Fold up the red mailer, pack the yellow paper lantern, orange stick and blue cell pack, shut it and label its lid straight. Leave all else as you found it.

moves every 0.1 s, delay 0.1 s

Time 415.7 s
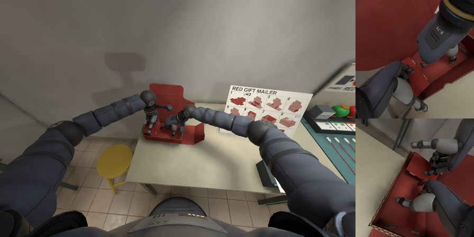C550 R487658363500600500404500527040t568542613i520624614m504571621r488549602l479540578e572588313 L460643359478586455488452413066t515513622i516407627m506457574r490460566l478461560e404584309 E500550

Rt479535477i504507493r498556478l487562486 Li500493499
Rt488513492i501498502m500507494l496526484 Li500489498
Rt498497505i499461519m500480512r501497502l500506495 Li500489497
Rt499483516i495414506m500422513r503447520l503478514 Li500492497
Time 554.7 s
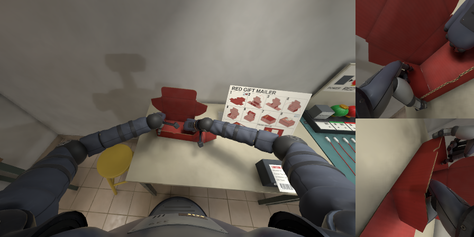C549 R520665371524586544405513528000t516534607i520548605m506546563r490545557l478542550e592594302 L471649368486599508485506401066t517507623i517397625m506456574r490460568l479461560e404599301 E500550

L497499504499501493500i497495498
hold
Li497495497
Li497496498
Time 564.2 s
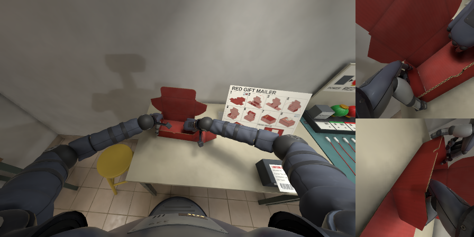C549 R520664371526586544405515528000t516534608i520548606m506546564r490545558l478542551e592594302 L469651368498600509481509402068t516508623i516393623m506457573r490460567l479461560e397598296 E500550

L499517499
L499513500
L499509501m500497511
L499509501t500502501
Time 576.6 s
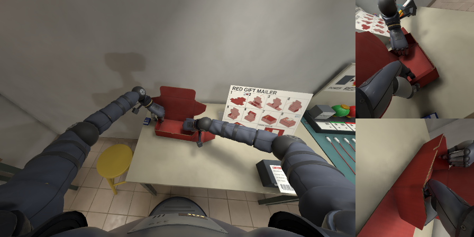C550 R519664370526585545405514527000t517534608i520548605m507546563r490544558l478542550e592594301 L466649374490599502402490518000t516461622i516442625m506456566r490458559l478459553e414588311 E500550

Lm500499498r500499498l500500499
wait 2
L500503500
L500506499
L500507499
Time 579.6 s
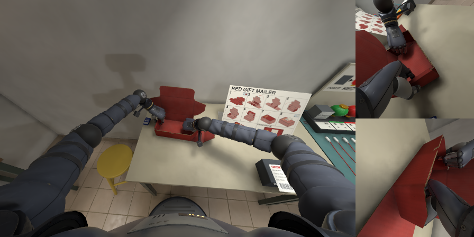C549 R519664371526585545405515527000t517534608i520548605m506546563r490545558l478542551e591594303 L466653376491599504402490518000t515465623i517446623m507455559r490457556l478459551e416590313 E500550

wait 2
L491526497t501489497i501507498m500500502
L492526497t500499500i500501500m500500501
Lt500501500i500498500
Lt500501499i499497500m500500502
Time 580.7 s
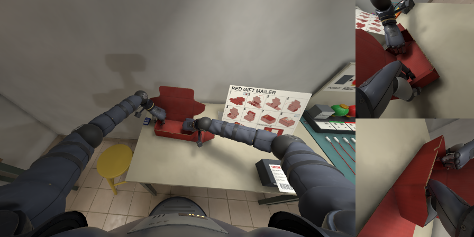C549 R518664371526585545405515527000t517534608i520548605m506546563r490545558l478542550e591594302 L467655375489599504402489518006t515471624i517444623m506456555r490457556l478459551e416591312 E500550

Lm500499508
Lm500499509r500501501
Lt501496499
Lm500498510
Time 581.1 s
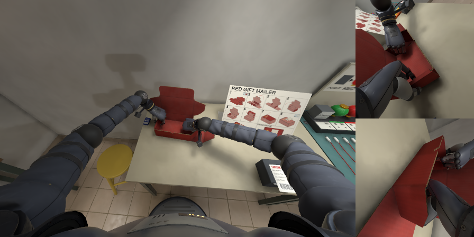C549 R518664371526585545405515527000t517534608i520548605m506546563r490545558l478542550e591594302 L467655375489599505402489518006t515470624i516444623m506456555r490457557l478459552e416591312 E500550

Lm500498511
Lt501495499
Lm500498511
Lm500498511
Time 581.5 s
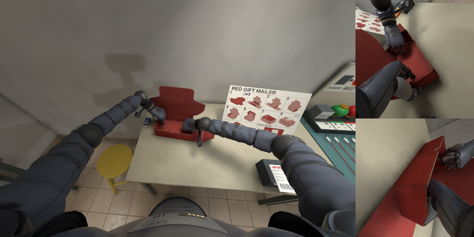C549 R519664371526585545405515527000t517534608i520548605m507546563r490545558l478542551e591594302 L467655375489599505402489518006t515471624i516444623m506456557r490458557l478459552e416591312 E500550

L491521497
L492523497t501495498m500498511
L492525497
L492526496m500498512
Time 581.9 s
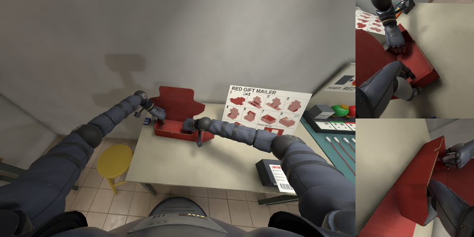C549 R519664371526585545405515527000t517534608i520548605m507546563r490545558l478542551e591594303 L467655376490599505402489518006t515470624i516444623m507456558r490458557l478459552e416591312 E500550

L492527496t501494498
hold
Lm499497513
Lt501492499
hold
L491523497t500496500i499494502m499496519r500501502l500500501
L491516498t500497499i499492502m499495524r500503503l501503503
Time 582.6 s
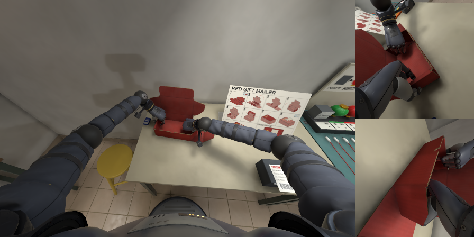C549 R519664371526585545405515527000t517534608i520548605m507546563r490545558l478542551e591594303 L467655376490599505402489518006t515471624i516443623m507456558r490458557l478459552e416591312 E500550

L493508499497500500500t500498500i499492502r500501506l501501503
L498496501500500499500i499495501m499498512r500501508e493496499
L500483501501499499500t501498500m500503497l501500502
L501470500i500498500m500505494r500501505l500500502
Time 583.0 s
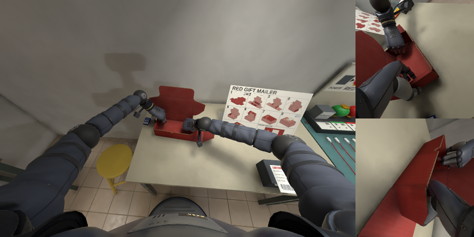C550 R519664370526585545405515527000t516534608i520548605m507545563r490545558l478542551e592594301 L467653374489599505402488518012t515470624i515434625m506452582r490459562l478460555e415590310 E500550

L502464500499499499500t500503500m501505494r500500504
L503467498498499500500t500504500m500502496r500500502l500500502
L508475496494497501500
L516486494488494502500t500502500m500500499l500500502
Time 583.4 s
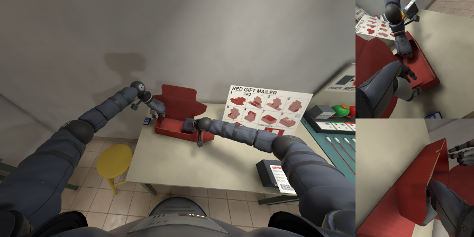C550 R519664370525586545405514527000t517534608i520548605m507545563r490544557l478542550e592594301 L468639374489599503402489517012t515472624i516433625m506457575r490460566l478460558e411586311 E500550

L523494492484492503500
L525497491484491504500l501500501
L519498493488493504500
L509499496494497502500
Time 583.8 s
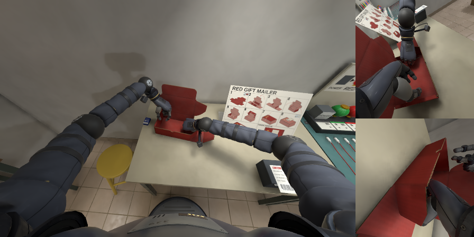C550 R519664370525586545405514527000t517534608i520548605m507545563r490544557l478542550e592594301 L477636369485597480401487508014t515473624i516433625m506457574r490460566l479460559e420583316 E500550

hold
hold
hold
hold
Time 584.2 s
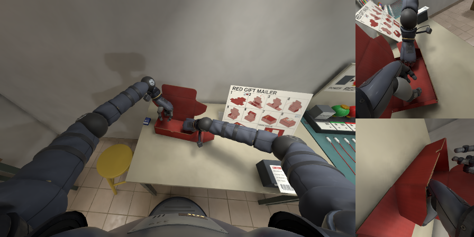C550 R519664370525586545405514527000t517534608i520548605m507545563r490544557l478542550e592594301 L478635368485596476401486507014t515473624i516433625m506457574r490460566l479460559e424582317 E500550

Rt503523485i504485487 L500513493502504499500
L500523487504507499500
L500517490
L500505497
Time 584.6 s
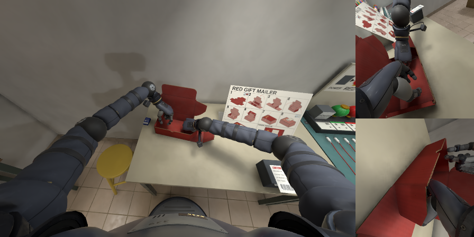C550 R519664370525586545405514527000t517534608i520548605m507545563r490544557l478542550e592594301 L478641365484597480402486512014t515473624i516433625m506457574r490460566l479460559e422586315 E500550

hold
hold
hold
hold
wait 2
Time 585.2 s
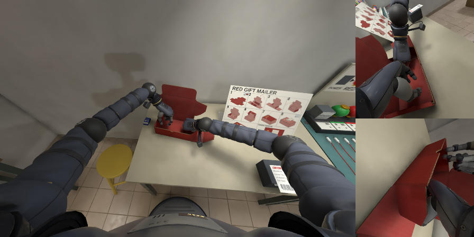C550 R519664370525586545405514527000t517534608i520548605m507545563r490544557l478542550e592594301 L478642365484597481402486512014t515473624i516433625m506457574r490460566l479460559e421586314 E500550

Lt504499501i499496501m500500501
Lt528485497i499479501m499499514r500501505l500501501
Lt547466485i501449491m497470546r498493532l499500516
Lt546449468i508439479m496417543r494453553l493480540
Lt521442457i509451476m498399515r491408534l482438538
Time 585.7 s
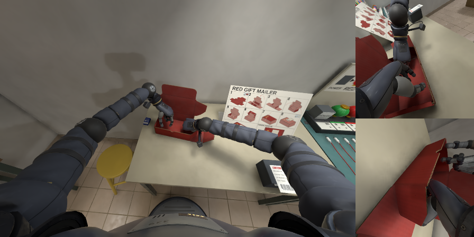C550 R519664370525586545405514527000t517534608i520548605m507545563r490544557l478542550e592594301 L478642365484597481402486512014t542461622i515410626m505454594r491461576l479462563e421586314 E500550

Lt496453463i509472480m501423486r491409503l481422512
Lt487472477i506488490r499444482l486437486
Lt495492493i503503502m501493494l496473484
Lt498504505i499540519m500524514r503505504
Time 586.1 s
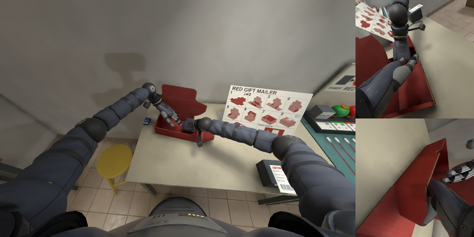C550 R519664370525586545405514527000t517534608i520548605m507545563r490544557l478542550e592594301 L478642365484597481402486512029t562400576i525359600m504353609r481366607l460387594e421586314 E500550

Lt497517517i495585505m500580512r504549518l503522514
Lt486527523i495589463m501603473r506592494l512565510
Lt478528519i497556446m501578445r506588454l518580478
Lt480518511m501531449r505549439l514557453
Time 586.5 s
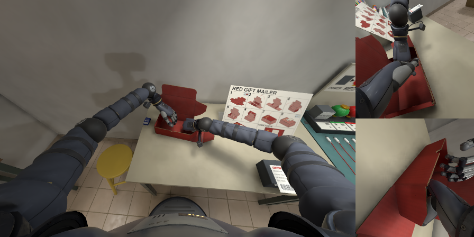C550 R519664370525586545405514527000t517534608i520548605m507545563r490544557l478542550e592594301 L478642365484597481402486512000t555413591i522443606m504430619r485413621l464406603e421586314 E500550

Lt488513506l508519458
Lt496504500i500500496m500500493l503501484
Lt498502499m500499495r500500496l501499495
L501510502t499501499m500499496l501499497e505499502
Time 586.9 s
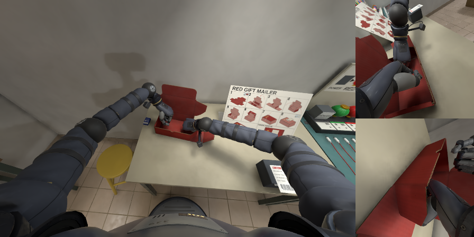C550 R519664370525586545405514527000t517534608i520548605m507545563r490544557l478542550e592594301 L478642365484597481402486512000t536434602i521458565m505461568r490462560l478463557e421586314 E500550

L504529505m500499497
Rt501513494i502492494 L505541505l500500499
Rt500499500i500499500r500501500 L503544502
Rt500498500i500501501r500500501 L501540500
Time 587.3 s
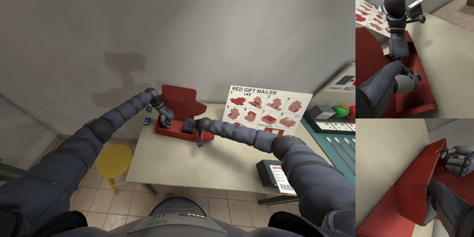C550 R519664370525586545405514527000t517534608i520548605m507545563r490544557l478542550e592594301 L479653367484597480402486512000t535435601i521458564m505460564r490463559l478462555e428589315 E500550

Rt500497500i500503501r500499500 L500533500
Rt500497500i499504501r500499500 L500528500
Rt500494499i498512501m500500502r500499501l500499501 L500525501
R500495500t500490499i498516501m500499506r500500503l501498505 L500520500
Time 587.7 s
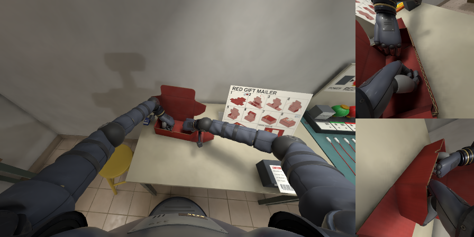C550 R519664370525585545405514527003t517530608i520550606m507545563r490544558l478542550e592594301 L480668367485597480402487512000t536434599i521458564m505460564r490463559l478463555e438592314 E500550

R500486501t500492499m500497506r500497505l500498504 L499519499t498503505
R500478503t500498499m500500506r500499504l501498506 Lt497503506
R501472503t500503499m500500506r500497504l500499504 Lt497503507
R502467501t500506499r500498503l500499504 L498518498t496503508
